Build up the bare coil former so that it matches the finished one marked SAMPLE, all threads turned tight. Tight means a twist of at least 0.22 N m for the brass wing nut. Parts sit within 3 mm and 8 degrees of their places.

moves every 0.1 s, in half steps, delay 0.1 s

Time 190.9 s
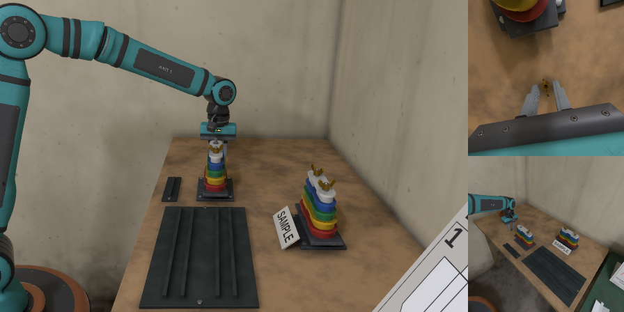C519 R491612557500600500400500496028

hold
R496498498500500498479
hold
hold
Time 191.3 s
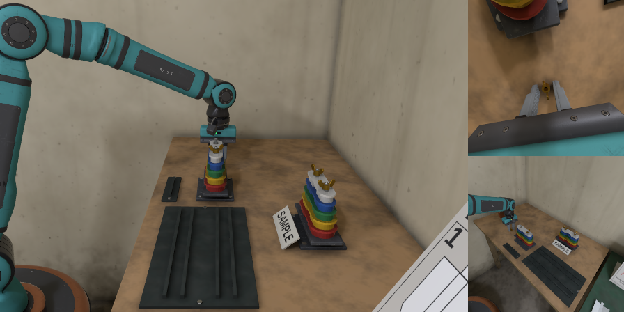C519 R491613557500600500400500496022

R498498500500500500500
hold
hold
hold
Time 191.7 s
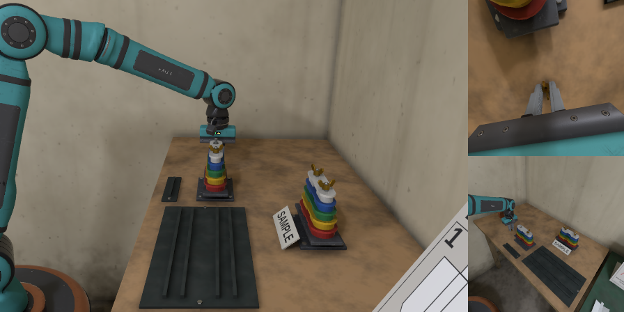C519 R490614557500600500400500496015

R498484498
R498466496
R498434488
R499408476
R500388456
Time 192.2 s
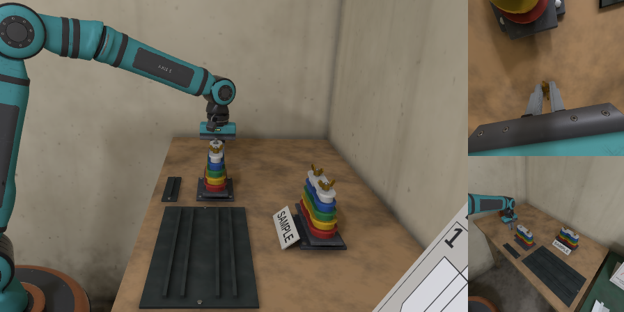C519 R490608556500600500400500496015

R499380434
R497380416
R498386404
R498392394
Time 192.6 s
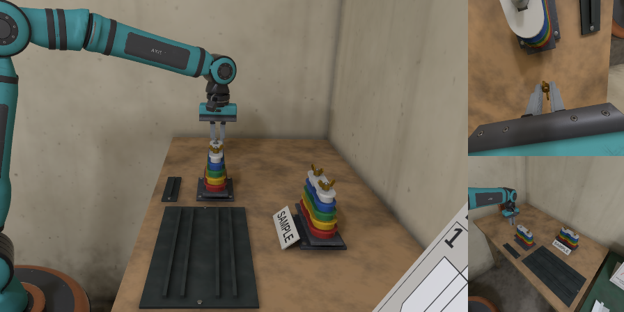C519 R491592548500600500400500496015

R498402388
R498422390
R498444400
R497476424
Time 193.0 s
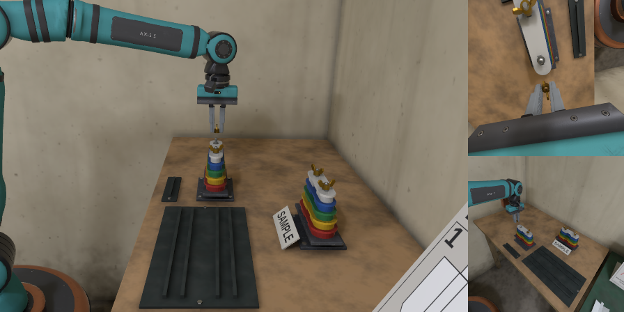C519 R491576531500600501400500496015

R498502450
R497514474
R498514488
hold
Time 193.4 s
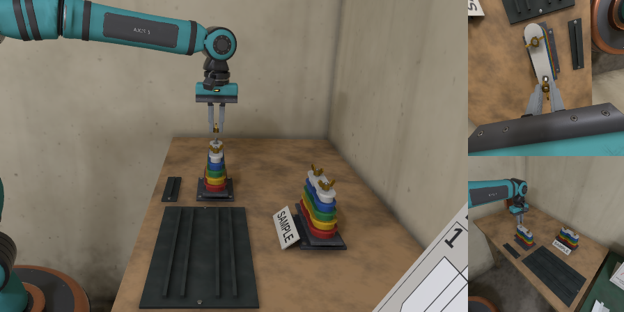C519 R491575521500600500400500496015

hold
hold
hold
R498504498
R498512498
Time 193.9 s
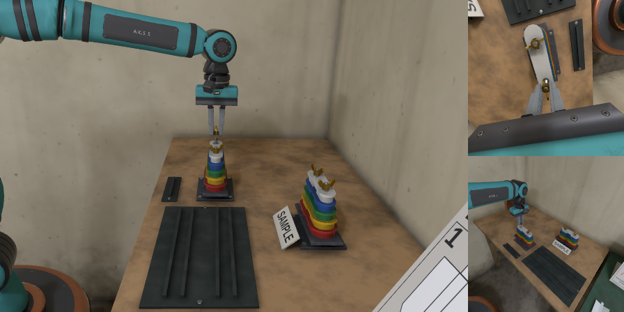C519 R491576521500600500400500496015

R498518498
R498520498
R498518498
R498516498
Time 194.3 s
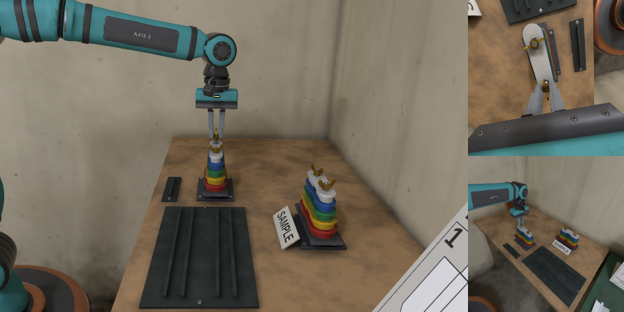C519 R491579521500600500400500496015

R498518498
hold
hold
hold
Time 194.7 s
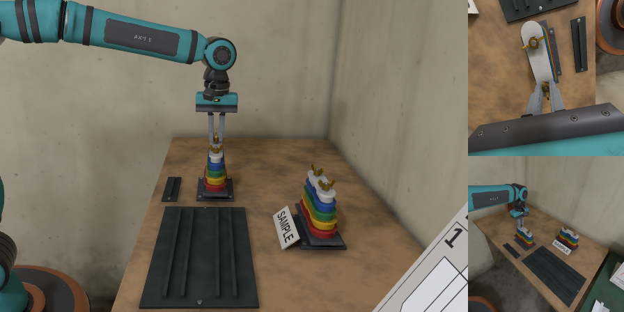C519 R491581521500600500400500496015

R496500498500534500500
R496500498500566500500
R496500498500594500500
R496502496500598500532
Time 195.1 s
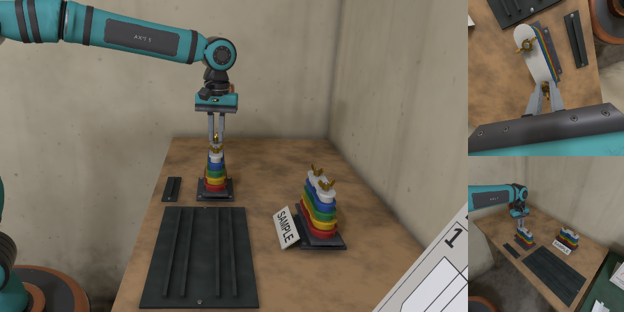C519 R491581521500600500403500523015

R497502497500574500500
R497500497500544500500
R497496499
R496494500
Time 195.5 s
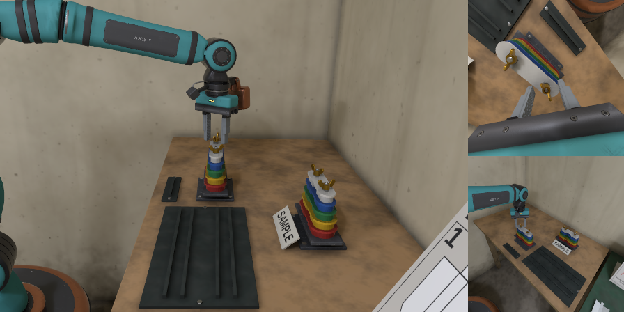C519 R491581521500600500415500553047

R490486504
R483478506
R466480491
R451486474
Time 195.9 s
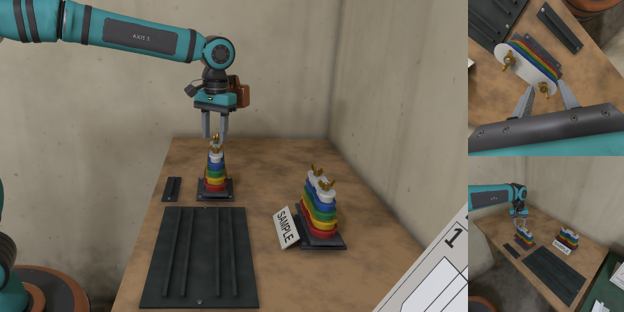C519 R489580522500600500416500553047

R440492484
R439496508
R458498543
R484498565
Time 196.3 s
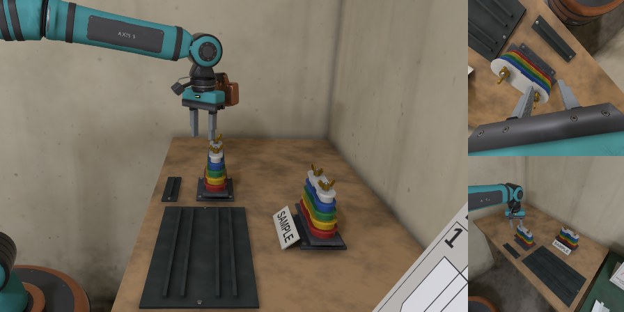C519 R480579522500600500415500553047

R519498568
R545498557
R561500525
R560500490
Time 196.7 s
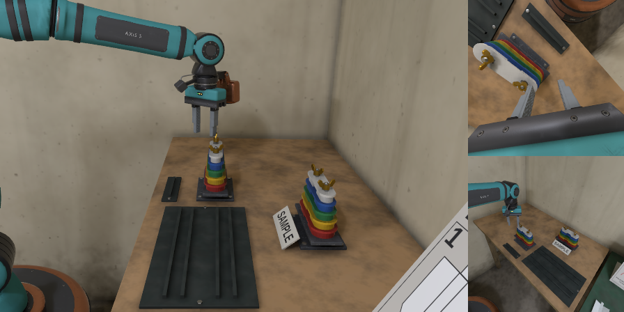C519 R484579530500600500416500554046

R538500455
R509498433
R474498429
R449496442
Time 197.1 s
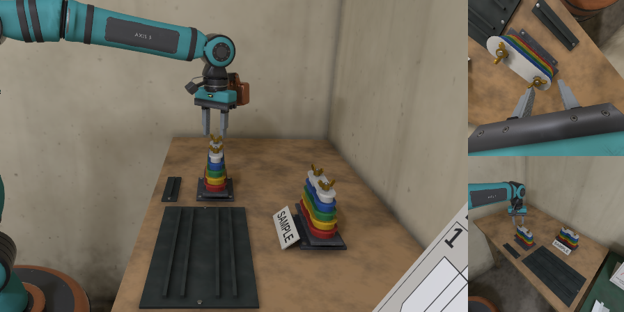C519 R489579524499600500415499553046

R435496475
R438498511
R461498546
R489498566
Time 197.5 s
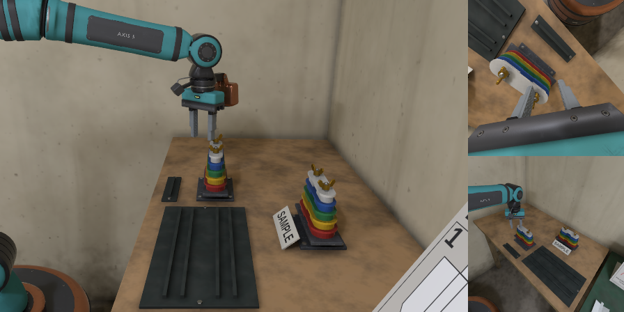C519 R480579522500600500415500553047

R524498568
R550498553
R561500521
R556498483
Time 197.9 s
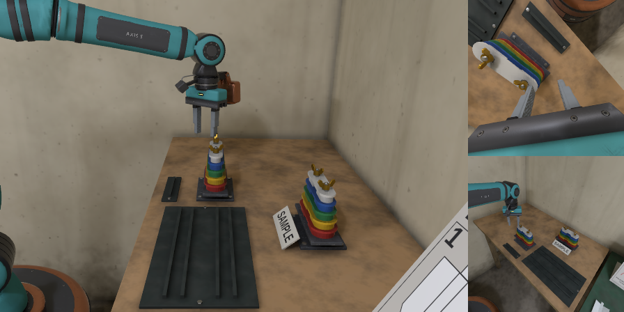C519 R486579531500600500416500554046

R532498449
R503498430
R471498431
R445498447
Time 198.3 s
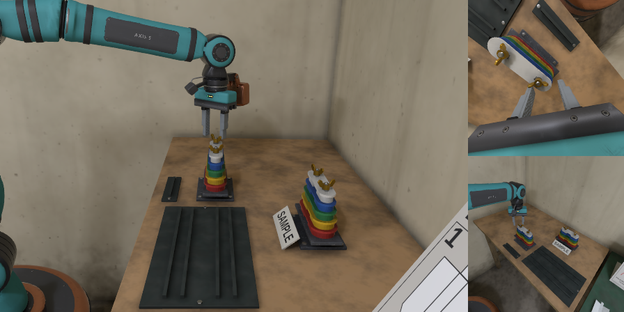C519 R489579524499600500415499553046

R433496481
R438498518
R464498551
R496498569
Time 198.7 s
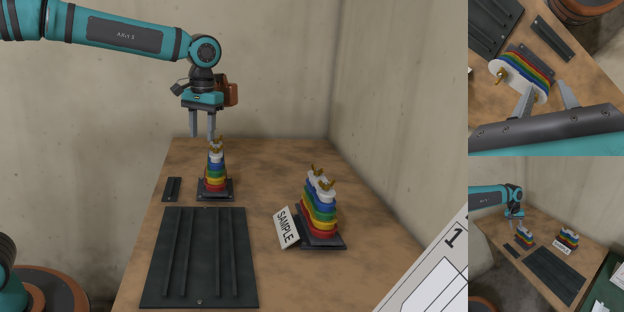C519 R480579521500600500415500553047

R530498566
R554498548
R561500514
R553498476
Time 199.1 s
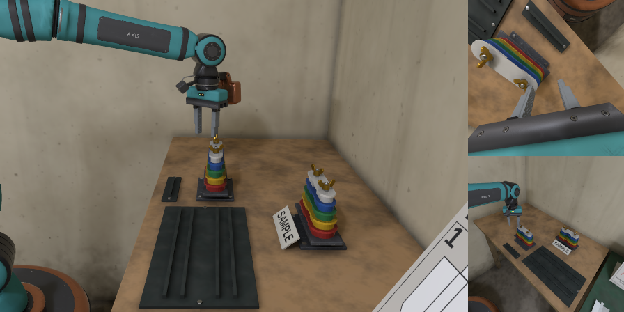C519 R485579531500600500416500554046

R526498443
R497498428
R464498433
R441498452
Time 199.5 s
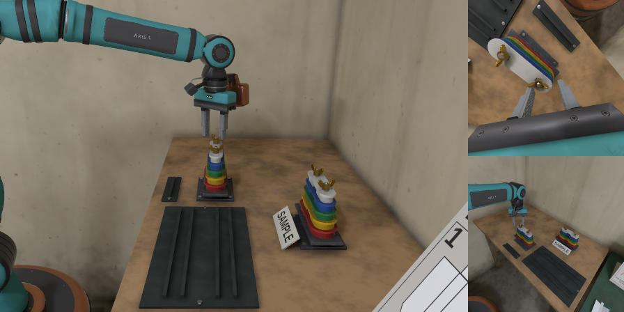C519 R488580522500600500415500553047

R434496489
R443498526
R471498556
R503498569
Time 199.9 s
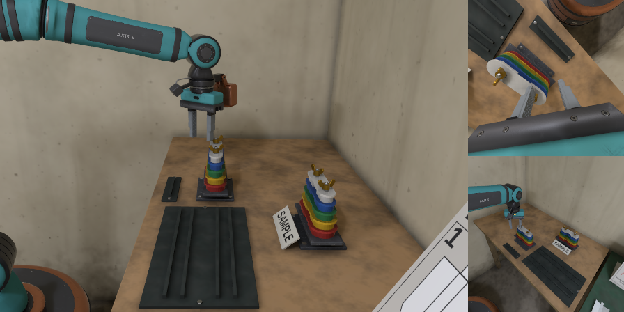C519 R480580523500600500415500553047

R535498563
R557498542
R561500506
R550498471
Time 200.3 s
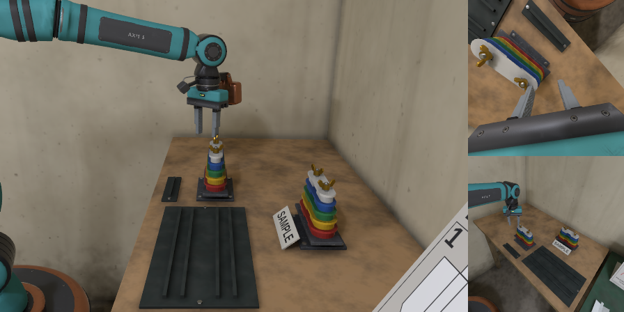C519 R487580531500600500416500554046

R519498443
R493498436
R494504449
R508508471
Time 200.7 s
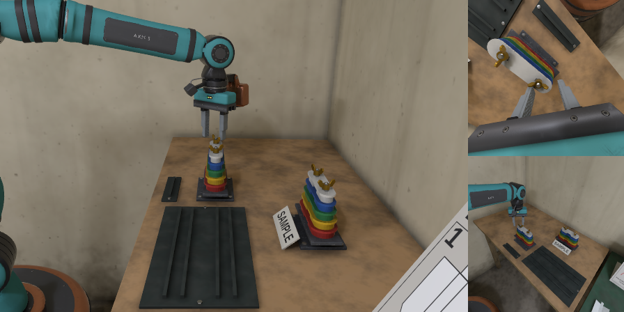C519 R489580524500600500415500553047

R514508489
hold
R503500498
R499498498
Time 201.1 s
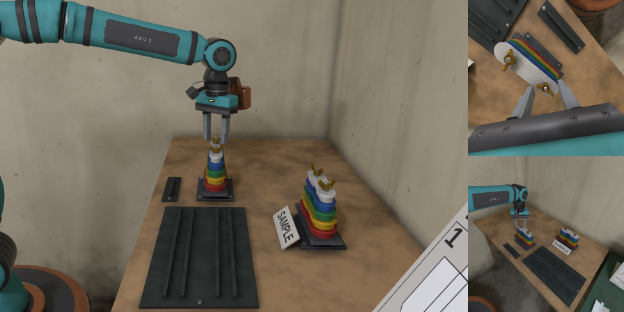C519 R491581521500600500415500553047

hold
hold
R497498499500500500460
hold
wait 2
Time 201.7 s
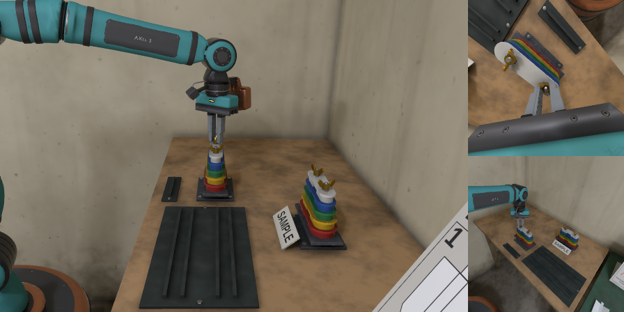C519 R491581521500600500415500553014

hold
hold
R497496499500522500500
R497496499500560500500
R497496499500594500500
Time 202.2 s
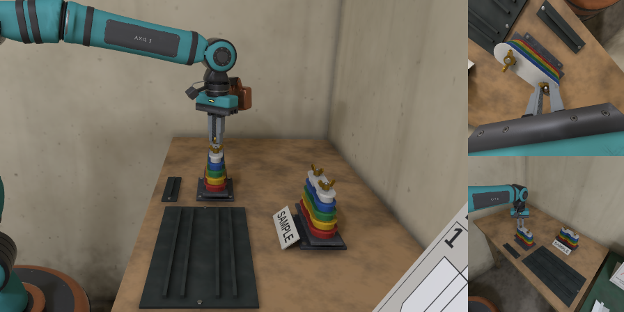C519 R491581521500600500419500558014

R497496500500616500500
R499496499500626500500
R498496499500630500500
R498498499500632500500
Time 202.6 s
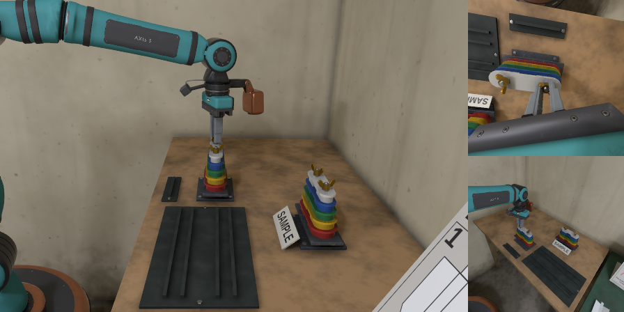C519 R491582521500600500476500597014

R498498500500632500500
R498498498500632500500
R498498498500632500500
R498498499500632500500
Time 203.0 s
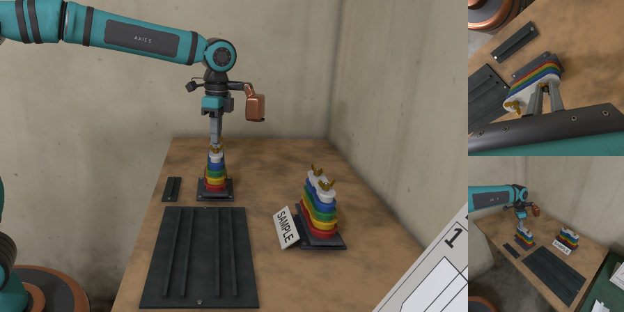C519 R491582521500600500537500593014

R497498499500632500500
R498498497500620500500
R497498497500596500500
R497498498500568500500
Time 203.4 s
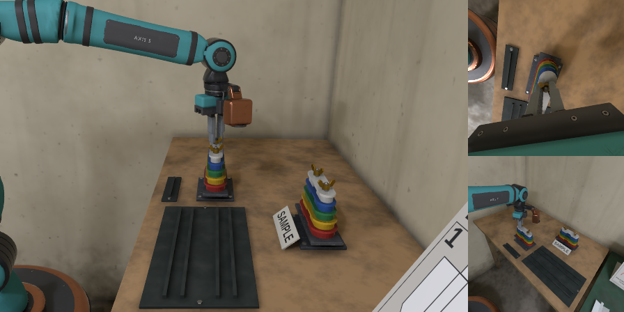C519 R491582521500600501590500543014

R496498498500544500500
R497498497500526500500
hold
R497498497499508502500
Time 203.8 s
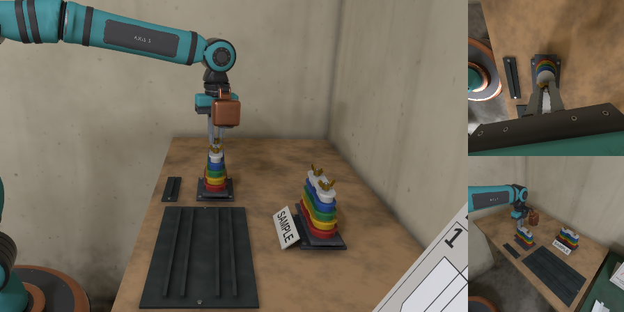C519 R491582521500600500596499527014

hold
hold
hold
R497496497500510500500
R497496497500518500500
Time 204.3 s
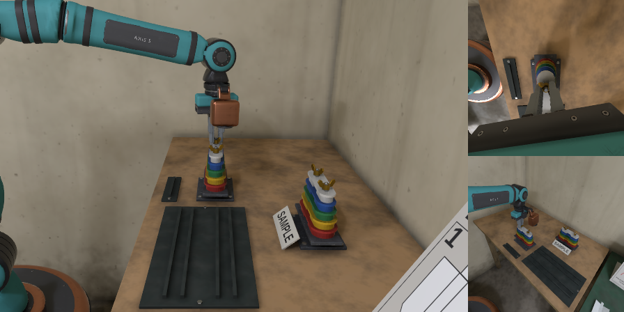C519 R491582521500600500597500525014

R497496497500532500500
R497496497500540502500
R496496497500538502500
R496496498500528502500
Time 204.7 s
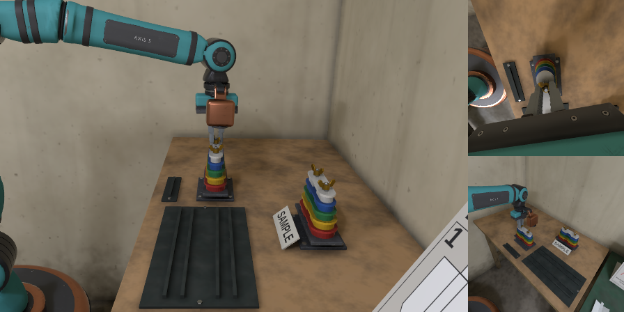C519 R491582521500600500600499509014

R496496498500518500500
hold
hold
hold
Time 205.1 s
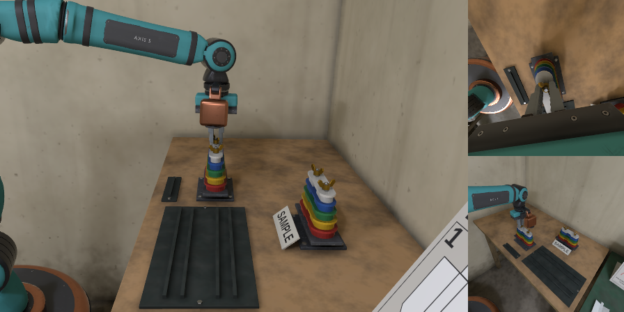C519 R491582521500600500600500500014

hold
R496496498500510500500
R496496498500518500500
R496496498500532500500
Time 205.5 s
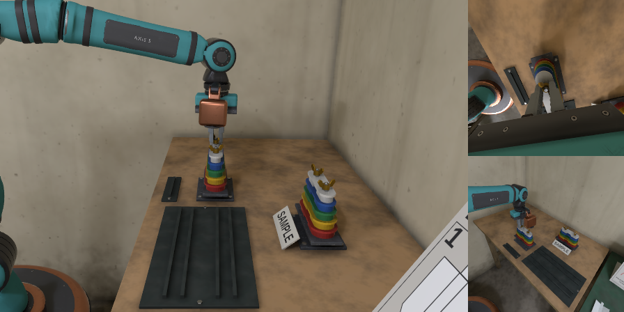C519 R491582521501600500600499498014

R498496498500540502500
R498496496500538502500
R498496496500530502500
hold
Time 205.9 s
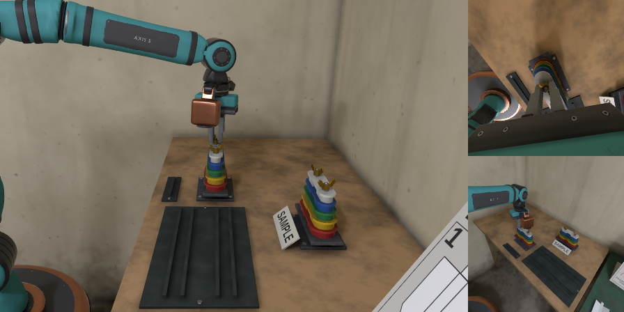C519 R491582521500600500598500481014

hold
hold
R497496497500504500500
hold
hold
